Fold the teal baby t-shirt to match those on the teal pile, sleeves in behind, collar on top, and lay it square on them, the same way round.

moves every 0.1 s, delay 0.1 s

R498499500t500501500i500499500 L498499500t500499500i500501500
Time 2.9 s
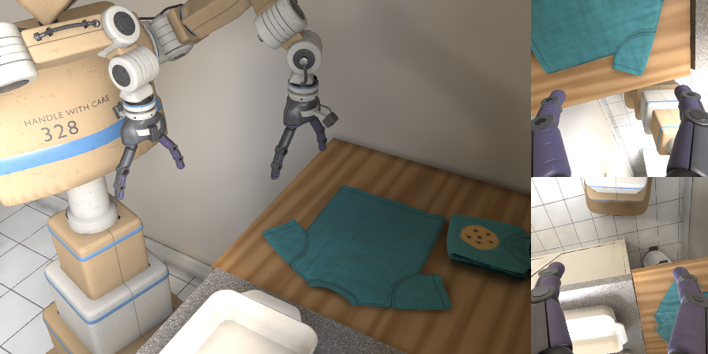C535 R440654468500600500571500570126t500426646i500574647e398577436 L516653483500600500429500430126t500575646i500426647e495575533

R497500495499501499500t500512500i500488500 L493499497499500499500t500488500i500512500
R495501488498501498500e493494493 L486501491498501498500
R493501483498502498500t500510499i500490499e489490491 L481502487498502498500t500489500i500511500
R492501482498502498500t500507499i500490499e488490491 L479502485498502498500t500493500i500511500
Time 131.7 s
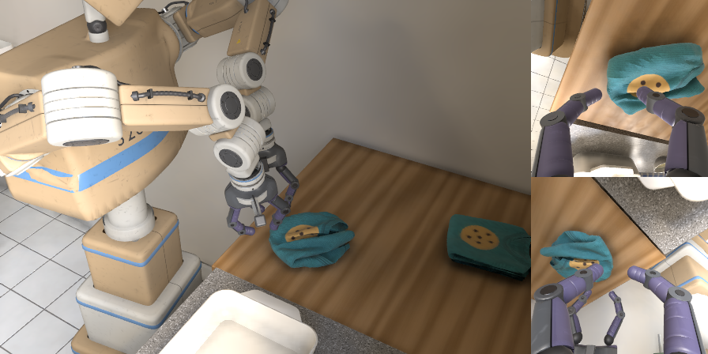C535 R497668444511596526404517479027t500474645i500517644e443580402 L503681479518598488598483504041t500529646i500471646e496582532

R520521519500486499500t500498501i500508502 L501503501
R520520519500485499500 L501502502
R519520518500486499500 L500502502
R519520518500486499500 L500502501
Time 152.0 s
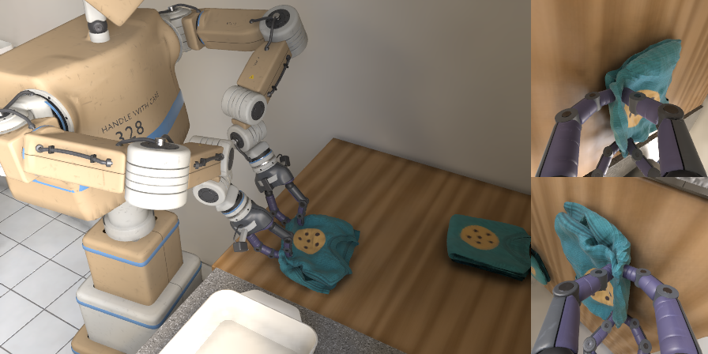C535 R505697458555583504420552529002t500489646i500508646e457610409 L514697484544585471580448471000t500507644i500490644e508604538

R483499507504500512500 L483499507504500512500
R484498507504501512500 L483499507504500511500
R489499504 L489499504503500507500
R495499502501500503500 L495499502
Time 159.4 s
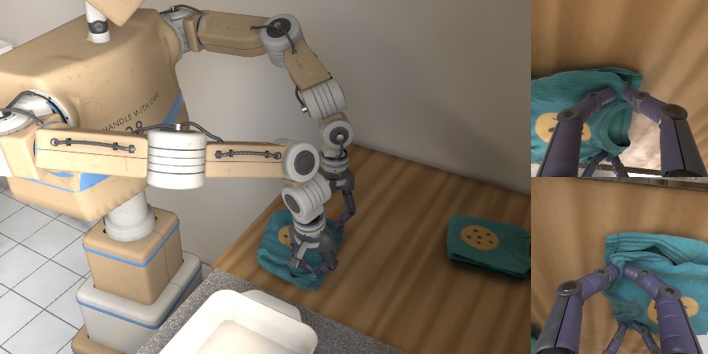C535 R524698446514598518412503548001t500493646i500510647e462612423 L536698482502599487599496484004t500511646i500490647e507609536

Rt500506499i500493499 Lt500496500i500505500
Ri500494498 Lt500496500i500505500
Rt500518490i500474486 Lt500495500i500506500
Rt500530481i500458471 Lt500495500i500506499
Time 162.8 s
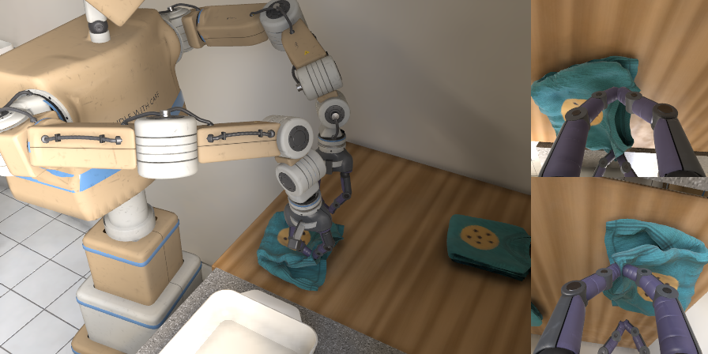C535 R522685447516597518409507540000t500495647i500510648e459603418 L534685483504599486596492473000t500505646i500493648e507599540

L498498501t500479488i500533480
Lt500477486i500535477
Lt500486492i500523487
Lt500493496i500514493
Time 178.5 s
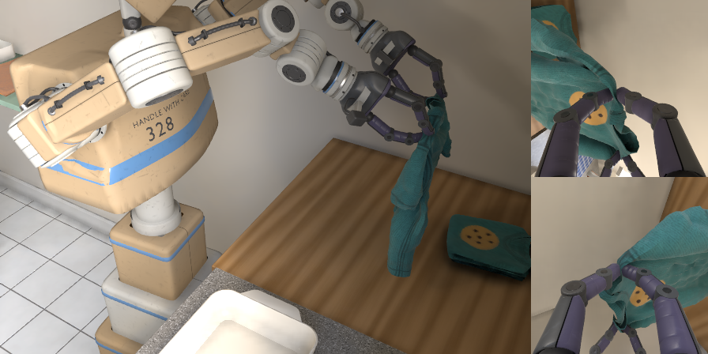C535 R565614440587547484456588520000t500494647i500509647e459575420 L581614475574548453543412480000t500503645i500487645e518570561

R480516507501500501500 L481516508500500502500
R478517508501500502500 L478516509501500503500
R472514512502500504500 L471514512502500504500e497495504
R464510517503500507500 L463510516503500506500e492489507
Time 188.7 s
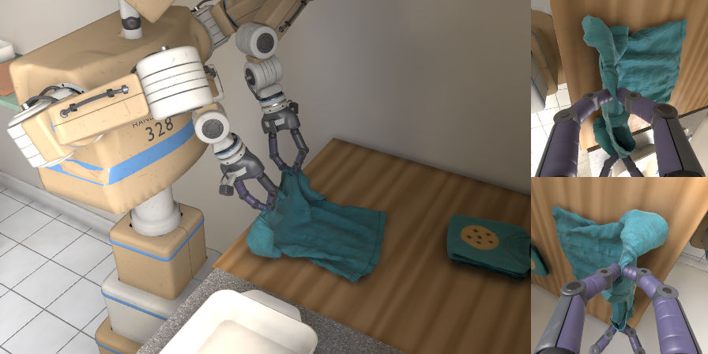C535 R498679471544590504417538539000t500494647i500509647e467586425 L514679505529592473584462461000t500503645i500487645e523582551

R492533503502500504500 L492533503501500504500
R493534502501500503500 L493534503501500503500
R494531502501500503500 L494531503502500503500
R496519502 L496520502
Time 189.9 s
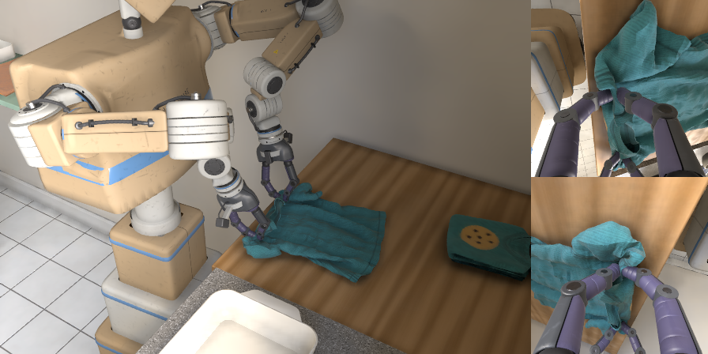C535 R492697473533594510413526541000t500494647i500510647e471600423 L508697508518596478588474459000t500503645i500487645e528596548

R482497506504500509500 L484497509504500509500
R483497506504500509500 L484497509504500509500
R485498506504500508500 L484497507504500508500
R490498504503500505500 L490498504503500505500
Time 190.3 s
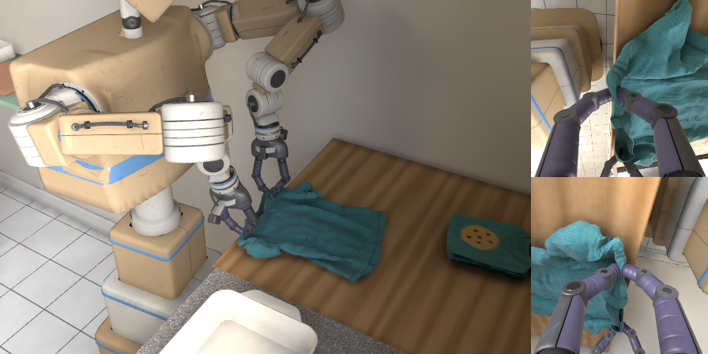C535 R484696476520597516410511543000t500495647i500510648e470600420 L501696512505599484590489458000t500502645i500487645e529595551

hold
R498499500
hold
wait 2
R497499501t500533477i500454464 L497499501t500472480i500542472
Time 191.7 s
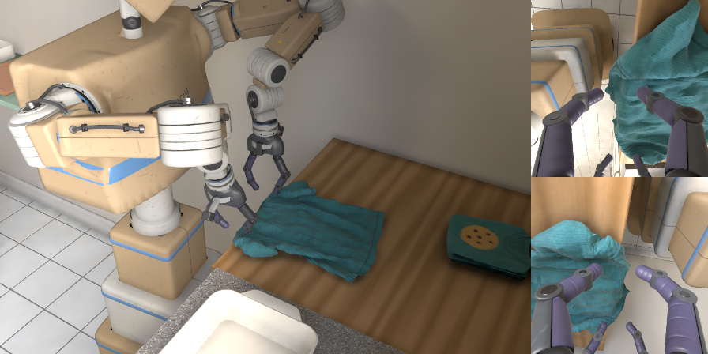C535 R481692477515597518410507543039t500472647i500527647e469597419 L498692514500599486591494458038t500528646i500473647e529593555

R497478498500500501500i500499500 L499478504t500499500e495480510
R500477491 L507477504500500500500e497482519
R505476484500500499500 L515476505499500499500
R508476480499500498500 L519476506499500498500
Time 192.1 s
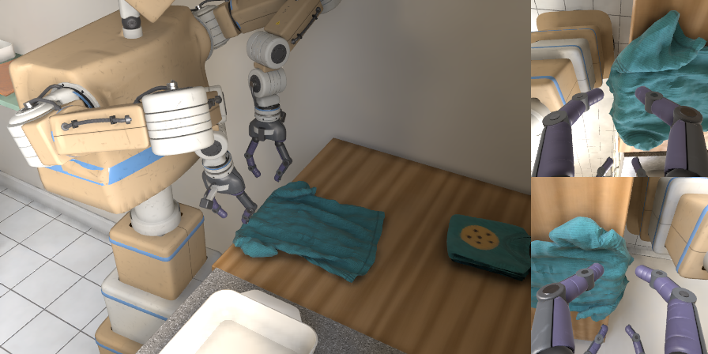C535 R481684474516597518410507543037t500473646i500527647e464590414 L501684516501599486591493458037t500527646i500473647e528584562

R508476480499500498500 L520475506499500498500
R507476481499500498500 L519476506499500498500
R506477481499500498500 L517477506500500498500
R503486488 L510486504500500498500
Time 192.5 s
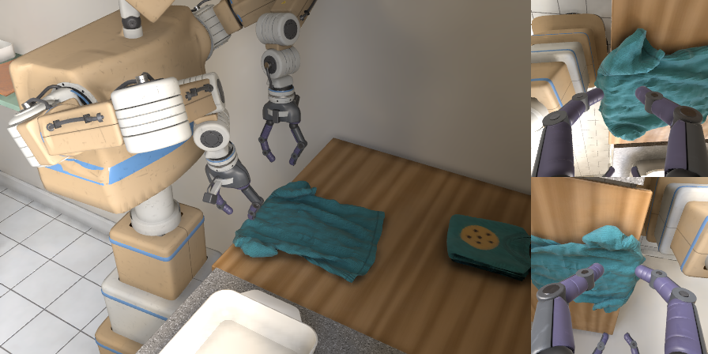C535 R485674465519597517410510543037t500473646i500527647e457584407 L510674519503599485590490458037t500527646i500473647e526579573

R501494496 L504494501
hold
hold
hold
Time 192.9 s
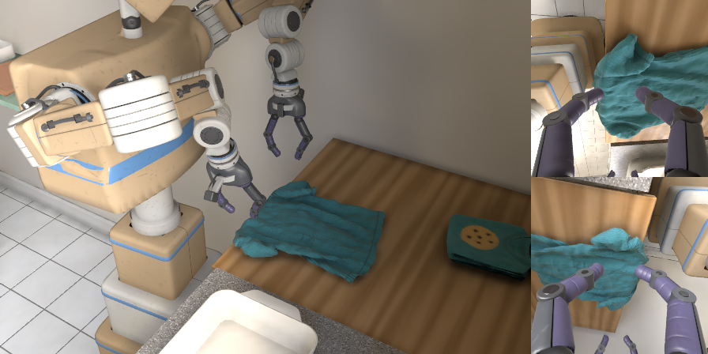C535 R486673464519597516410510543037t500473646i500527647e456583406 L511673519504599485590490458037t500527646i500473647e525579575

R498499500
L497499500
hold
hold
hold
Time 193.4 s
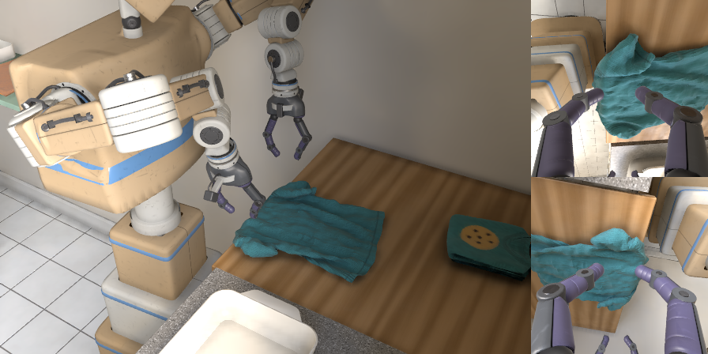C535 R486673464519597516410510543037t500473646i500527647e456583406 L511673519504599485590490458037t500527646i500473647e525578574

R509501499495493499500e505496511 L507500495501507496500
R519502498490487498500 L514502489502514493500
R523502497489485497500 L518503487503517492500
R523502498489484497500 L518503487503517491500
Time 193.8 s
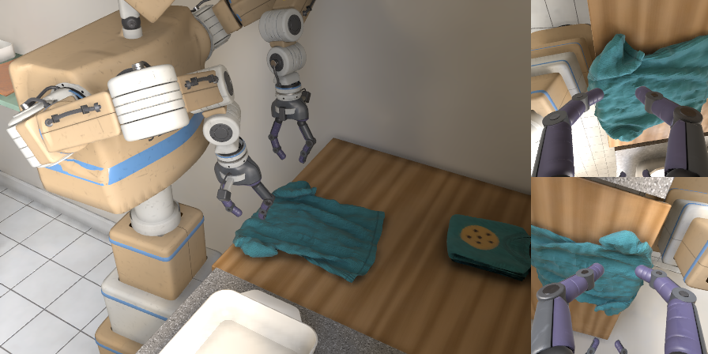C535 R494674463519598507404517524037t500473646i500527647e459582412 L518674514510599486579483441037t500527646i500473647e525579570

R523503497488484497500 L517503487502517491500e499500484
R523503497488484497500 L517503486502517491500
R522503497488484497500 L518502487502517491500
R522502497489484497500 L518502487502517491500
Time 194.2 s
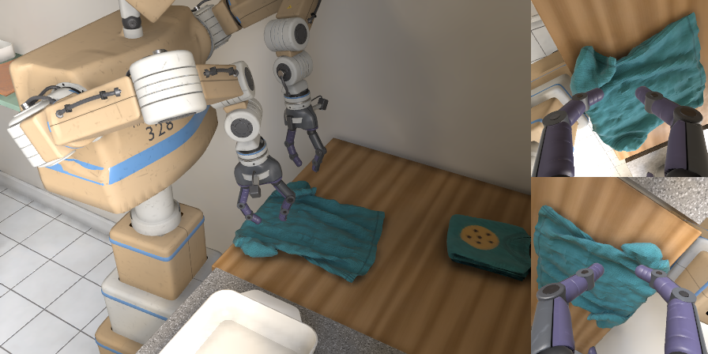C535 R503676461521598496402521500037t500473646i500527647e464581423 L525676509518597486562478424037t500527646i500473647e525579563

R522502497489485497500 L517503487502517491500
R522503497489485497500 L517503487502517491500
R522503497489485497500 L517502487502516492500
R522503497489484497500 L517503487503517491500
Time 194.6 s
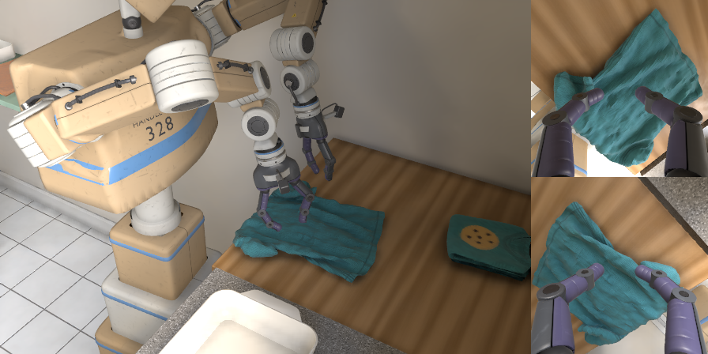C535 R513677460526595486406522474037t500473646i500527647e467582432 L533677504526595484538474411037t500527646i500473647e525581559

R520505496489484497500 L517506489504516491500
R519508496490484497500 L518508491504515491500
R519510496491484498500 L518509492505515491500e500507488
R519510495491484498500e507515506 L518509492505515490500e499506487
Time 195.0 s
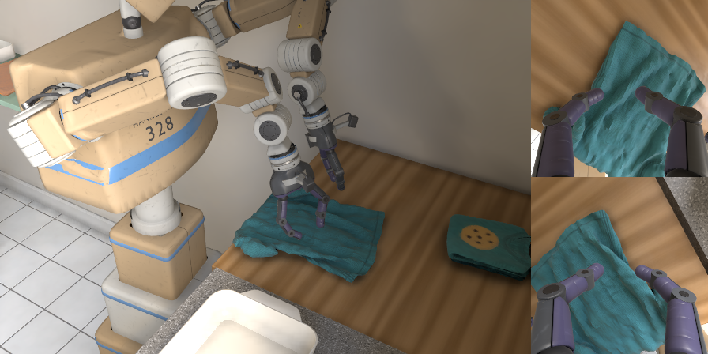C535 R524681458534592479417518447037t500473646i500527647e469585439 L543682499535592483510478403037t500527646i500473647e525584554

R519510495491484497500e508520501 L518510491505515490500
R519509494491484497500e507520500 L518510491505515491500e505515493
R519509494491484498500e506518500 L518509492505515491500e507518497
R519510495491483498500e506519500 L518509493505515490500e506517497
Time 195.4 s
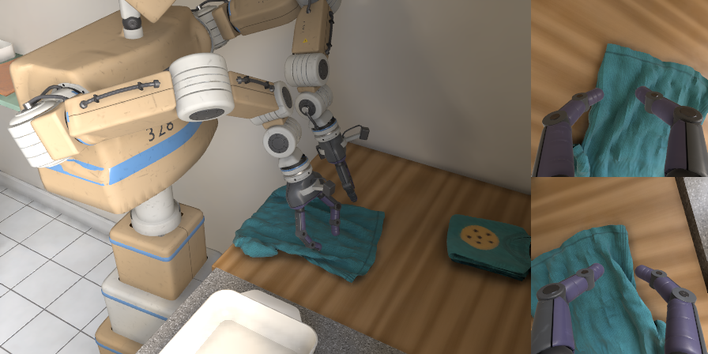C535 R532685455541588476431513429037t500473646i500527647e472593440 L550686496542589481488485402037t500527646i500473647e526589550

R519510496491483498500e505520499 L518510493505515490500e506518497
R519510495491484498500e505520498 L518510492505516490500e506520499
R518509494491484498500e504519497 L518509492505515491500e507520502
R517510495492485498500e503518496 L517509493505514491500e507522503
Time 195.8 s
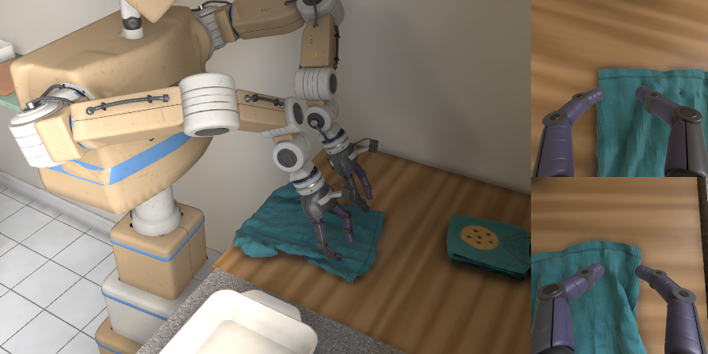C535 R542691453549583475453502412037t500473646i500527647e474600440 L560691492550583477463497407037t500527646i500473647e529596549

R510511497495490498500e503517496 L510510495503509494500e504517501
R502512499e502515497 L503511498
R498511500e501515496 L498512500
R498512500e502516498 L498511500e503516500
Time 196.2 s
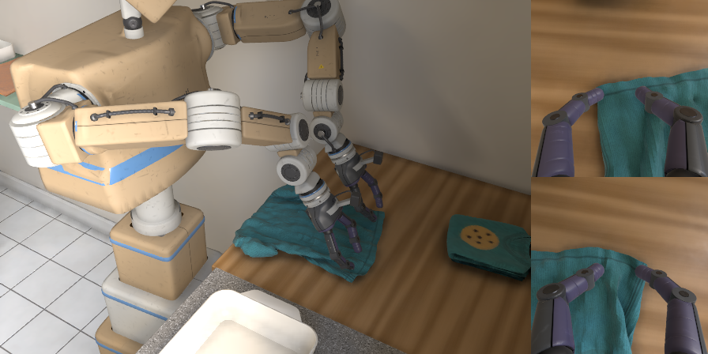C535 R544696453552582476458500409037t500473646i500527647e475607438 L562696491552582476458500409037t500527646i500473647e530602549

R498512500e501516499 L498512500e504518502
R499511499e501515499 L500511500e503516503
R503506494500500499500e500514495 L504507497499500499500e500509501
R507501490499500498500e500513493 L508501494499500498500e500507497
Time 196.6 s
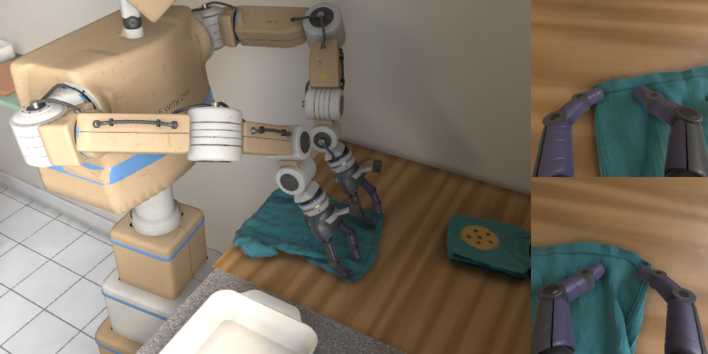C535 R544700452552582476458500409036t500473646i500526647e476612437 L563700491553582475458500409037t500527646i500474646e531608550

R509499487499500497500e499511491 L510499492499500497500
R510500487499500497500e499510493 L512500491499500497500
R510500487499500497500e500505496 L512500492499500498500
R510499487499500497500e500503497 L511499493498500498500
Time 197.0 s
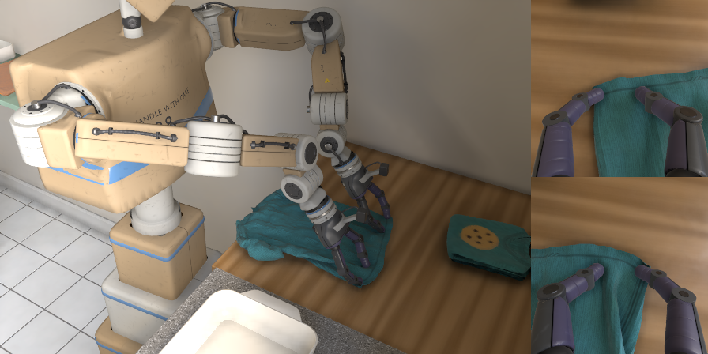C535 R549700446555579474458500409036t500473646i500526646e475616434 L568700487555579475458500409036t500527646i500474646e531610548

R511499487499500497500i500501500e499509496 L512499493498500497500
R510499488499500497500e499510495 L512500492499500497500e498510497
R509499487499500497500t500499500e499508497 L511500492499500497500e501513498
R509499487499500497500e499507498 L511499493499500497500e500512497
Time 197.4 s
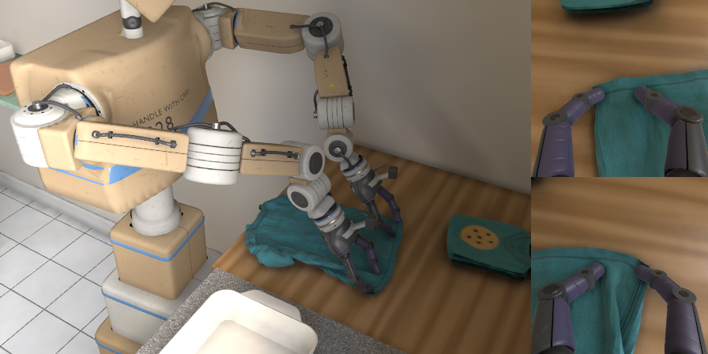C535 R554701441558577473458500409036t500473646i500526646e475618432 L574700484558577473458500409037t500527646i500474646e531613547

R510499487499500497500 L512500494499500497500
R509497488499500498500i500502501 L511497493
R505484492t500501500 L506485496
R501471498500500501500i500501500 L502471498500500501500t500500501
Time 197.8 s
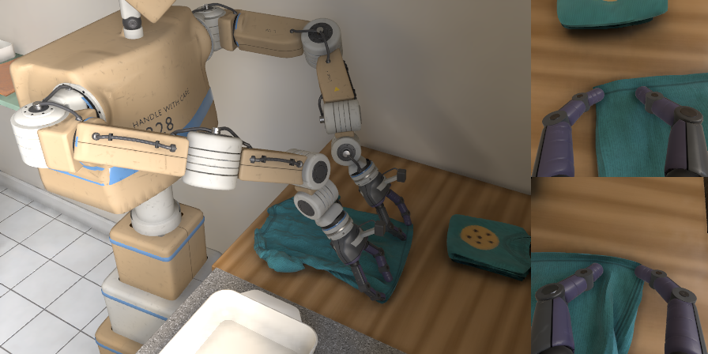C535 R558698436560575472458500409038t500472646i500527647e475618431 L579699481560575472458500409037t500527646i500474647e530614546

R498463500501500502500 L499463500
R497465501i500499500 L498465501501500502500t500499500
R498478500 L498478500t500500499
R499491499500500501500 L499491500
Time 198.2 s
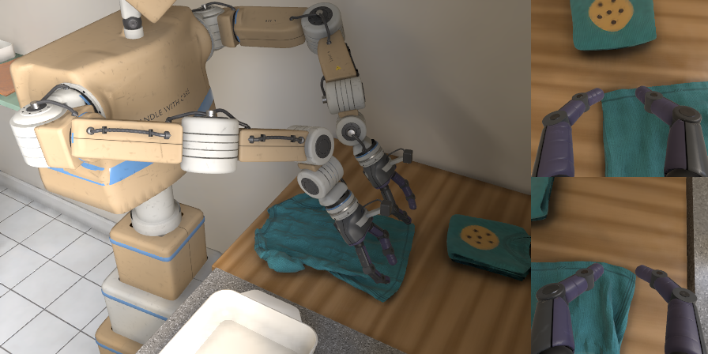C535 R558686436559576473458500409037t500473646i500527647e474609430 L579686481558577473458500409037t500527646i500473647e530605548

hold
hold
R483497505501500503500 L487497510502500503500
R468496509503499506500 L476495519505500506500
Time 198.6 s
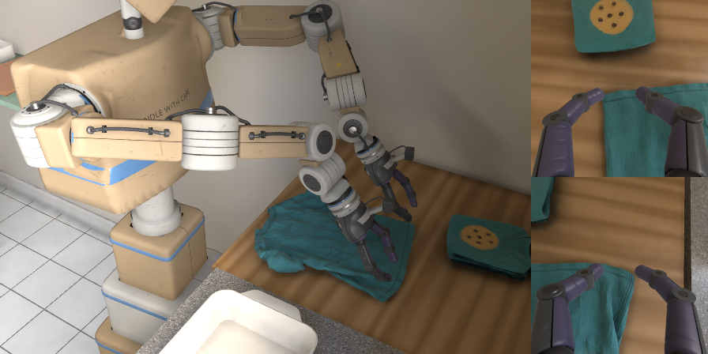C535 R556686437557578473458500409037t500473646i500526647e474608429 L577686483557578474458500409037t500527646i500473647e530604549

R461495510504499507500 L471494523506500508500
R462496510504499508500 L471496523506500508500
R462496510503499509500 L472496523506499508500
R463496509503499509500 L473496523506499508500
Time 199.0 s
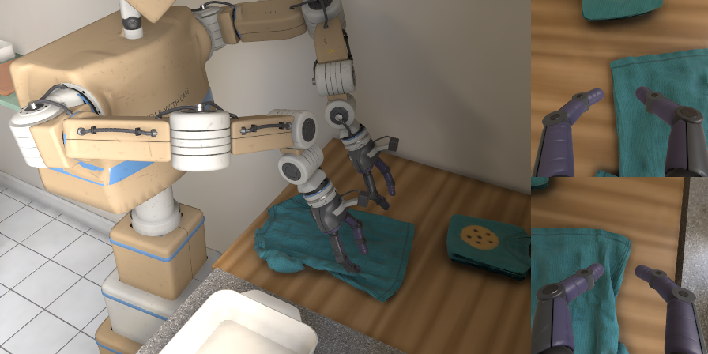C535 R540684442549585479460500408037t500473646i500526647e471603422 L565684493548585480458503409037t500527646i500473647e531599554

R463496509503499508500 L471495523506500508500
R462496510503499508500e495489493 L471496523507500508500
R462496510503499509500e495485496 L472496523507500508500
R462496510504499509500e494486494 L472496523507499509500
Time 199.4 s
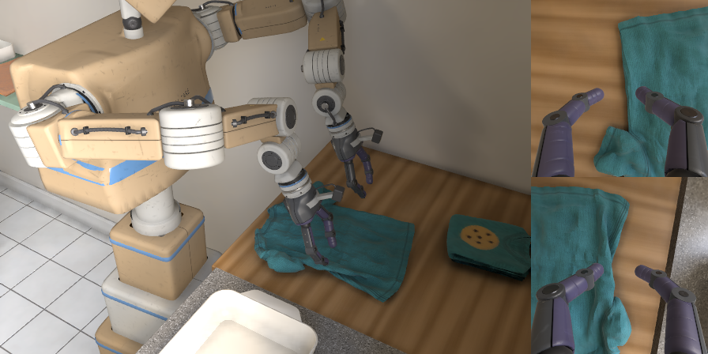C535 R525683446539590484462500408037t500473646i500526647e469598419 L554683502538592488457506410037t500527646i500473647e531596558

R462496510504499509500e494485496 L471496524506499509500
R462496510503499509500e494485497 L472496523506500508500e496485505
R463497510503499509500e495490496 L472495523506500508500e494482503
R465497509503499508500e495491496 L474495521506499508500
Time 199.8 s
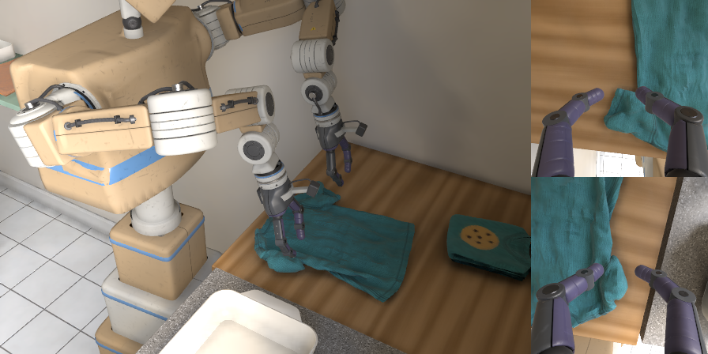C535 R509682451529595489463500407037t500473646i500526647e466592417 L542682513528596496457509410037t500527646i500473647e529589561

R477497505502499505500e496493498 L483497513504499505500
L493499505502500502500
hold
R499499500 L499499500
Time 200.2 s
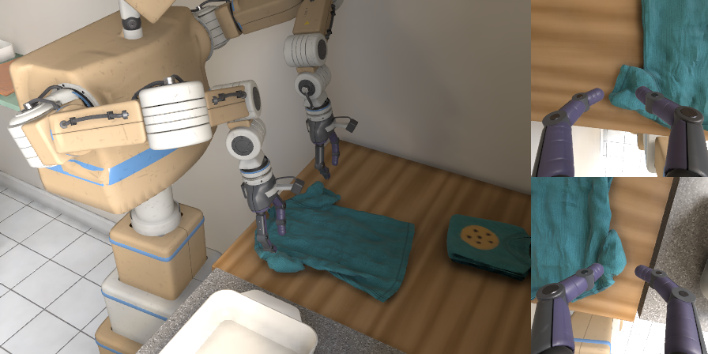C535 R504681452524597491464500407037t500473646i500526647e465590416 L538682516523597500457510410037t500527646i500473647e529589562

R498501501t500501500i500499500
R498510500501501502500t500508498i500487496
R498520498501501503500t500503500i500497500
R499524497501501503500t500511497i500484495
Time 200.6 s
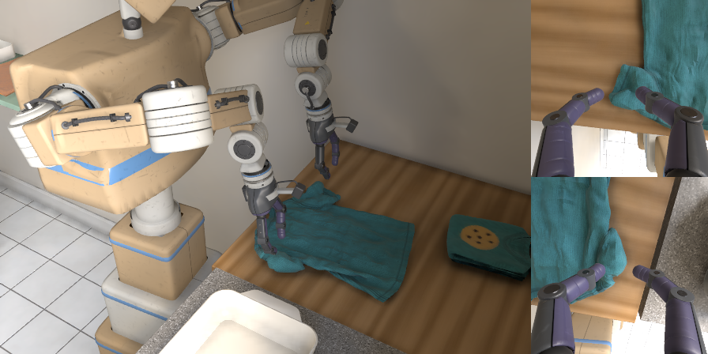C535 R504686452522597491463500407025t500478645i500519645e466593416 L538682516523597500457510410037t500527646i500473647e529589562

R499524498501501503500t500499501i500504501
R499518499
R498512499t500495502
R498510500i500504501
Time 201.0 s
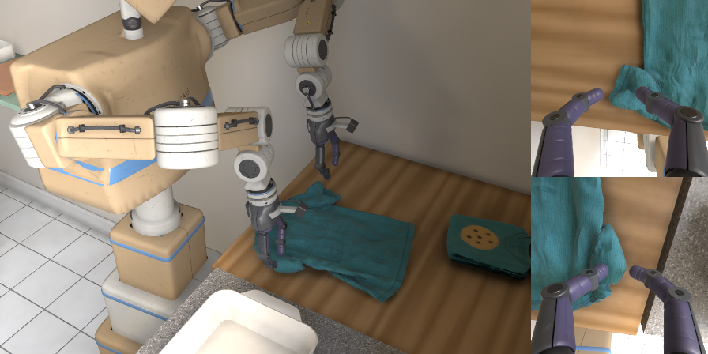C535 R504695451519598492462500407028t500477646i500522646e468600416 L538682516523597500457510410037t500527646i500473647e529589562

R499509500
R499510500
R499508500
R498505500
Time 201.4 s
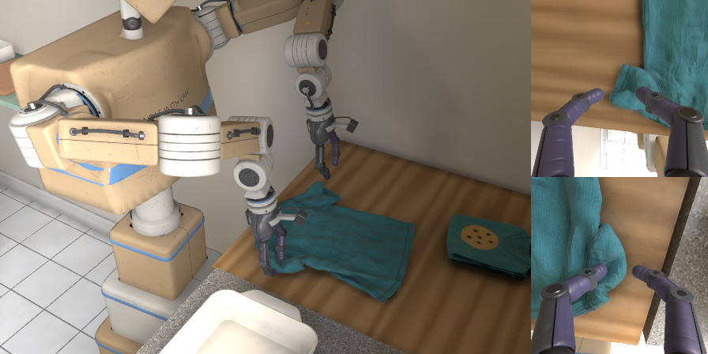C535 R504699451519598492462500407030t500477646i500523646e469603417 L538682516523597500457510410037t500527646i500473647e529589562

hold
R498500500t500499500
hold
Rt500504500i500496500
R499500501
R499500501500500500500i500496500
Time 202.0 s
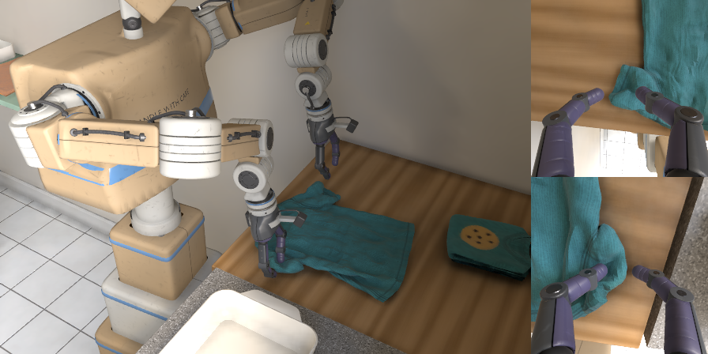C535 R504699452519598492462500407024t500480646i500521646e469603417 L538682516523597500457510410037t500527646i500473647e529589562

Rt500504500i500496500
R498500500t500504500i500496500
R499500501t500504500i500496500
Rt500504500i500496500
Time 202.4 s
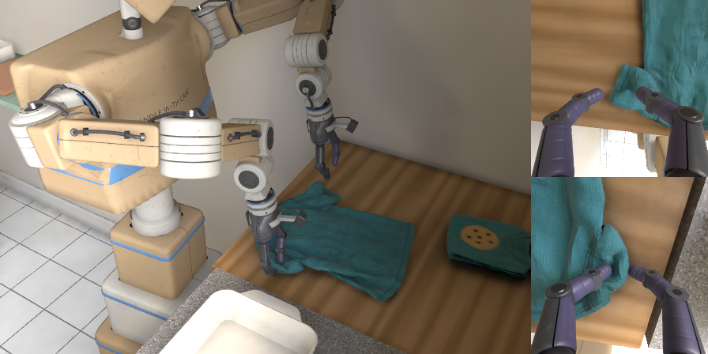C535 R504699452519598493462501407016t500484646i500516646e469603417 L538682516523597500457510410037t500527646i500473647e529589562

R499500501t500504500i500496500
R498500501i500496500
R498500501t500504500i500496500
R499500501i500496500
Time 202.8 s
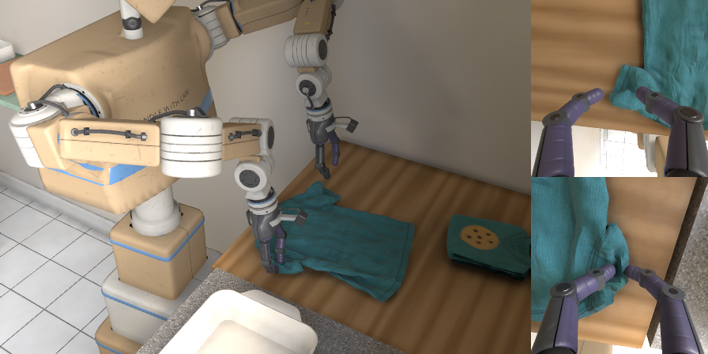C535 R504699453519598493462500407008t500488645i500513646e470603417 L538682516523597500457510410037t500527646i500473647e529589562

Rt500503500i500496500
Rt500503501i500495500
Rt500503501i500495500
Rt500504501i500494500
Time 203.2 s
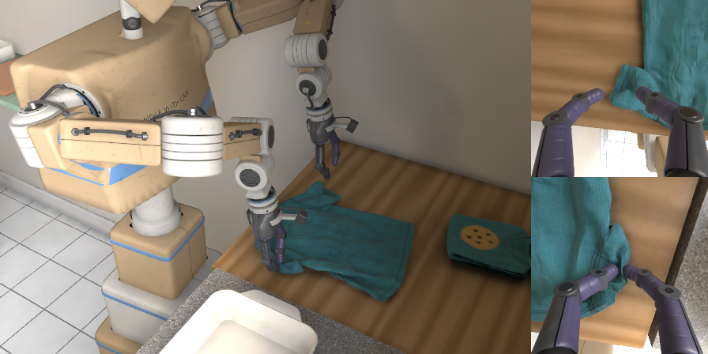C535 R504699453519598493462500407002t500490646i500509647e470603418 L538682516523597500457510410037t500527646i500473647e529589562

Rt500500499i500493499
Rt500499499i500492499
Rt500509496i500488494
Rt500522490i500471482
Rt500533480i500458466
R498493501t500535477i500453460
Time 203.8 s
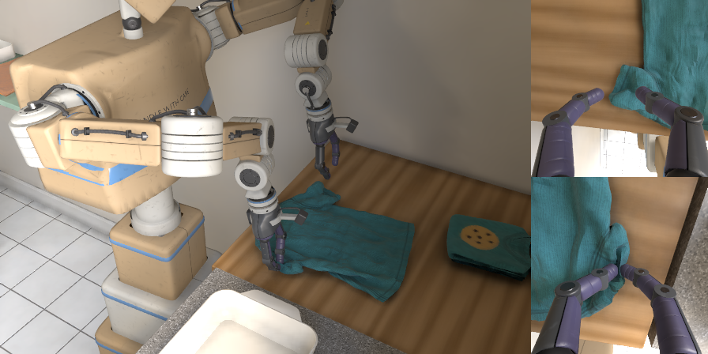C535 R504699453520598493463501407000t500491646i500508648e470603418 L538682516523597500457510410037t500527646i500473647e529589562

R499483503
R501475505
R502473506
R502475509
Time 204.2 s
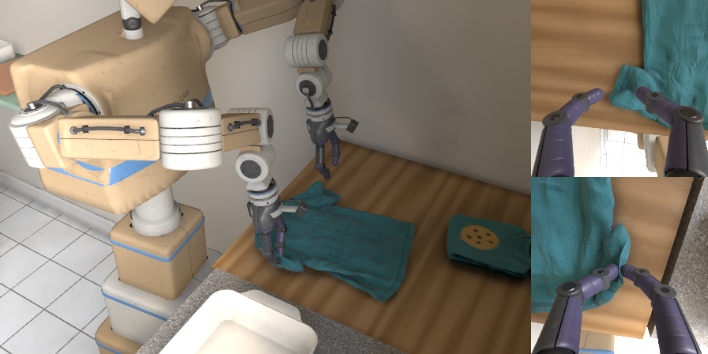C535 R505692454519598493462500407000t500492646i500508648e469598419 L538682516523597500457510410037t500527646i500473647e529588562

R503477513
R504478514
R505478514e500483516
R505486516e501486519
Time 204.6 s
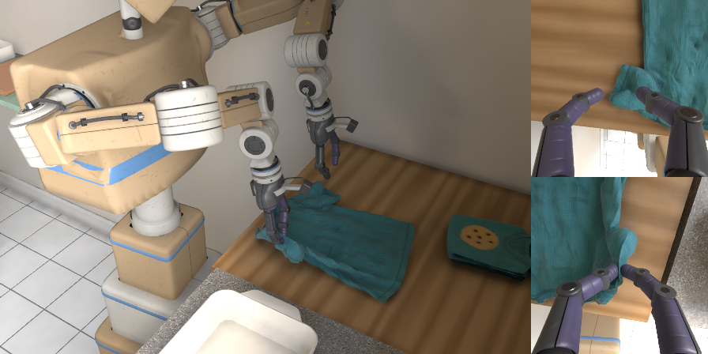C535 R507683460519598492462500407000t500492646i500508648e469591424 L538682516523597500457510410037t500527646i500473647e529588562

R506497518
R506504518
R506505519
R505509516
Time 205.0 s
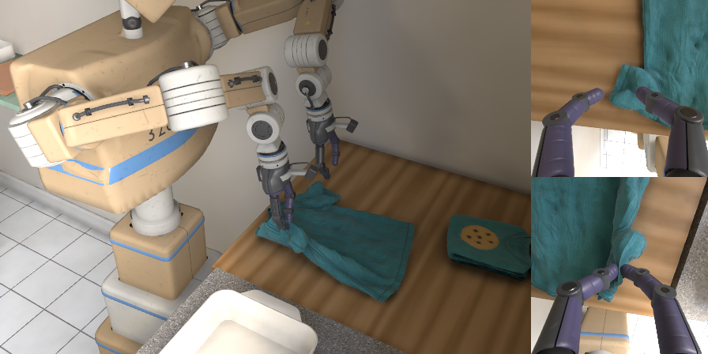C535 R511682468519598492462500407000t500492646i500508648e471591433 L538682516523597500457510410037t500527646i500473647e529588562

R504515513
R503518512
R503519512
R502513508
